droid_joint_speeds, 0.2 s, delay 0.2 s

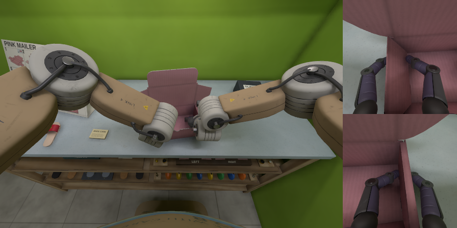R joints 87 6 -118 96 -62 -55 -94, 502 -112 15, 74 -1 -67, 3 -100 4, 3, tips 0 -8 142, 0 12 145. L joints 95 -14 -125 91 -77 -40 -60, 475 79 35, 72 12 -68, 13 -99 -3, 30, tips 0 21 145, 0 -25 146. Torso joints 483. Base. Head 0 50. Camera 98 0 528, 64 0 -77, 0 -100 0

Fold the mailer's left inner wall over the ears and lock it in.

[0.00, 0.00, 0.00, 0.00, 0.00, 0.00, 0.00, 1.00, 0.000, 0.000, 0.000, 0.000, 0.000, 0.000, 0.00, 0.02, 0.02, 0.02, -0.02, 0.06, 0.00, 1.00, 0.000, -0.075, -0.035, 0.000, 0.112, -0.055, 0.000, 0.000, 0.000, 0.00, 0.00, 0.00]
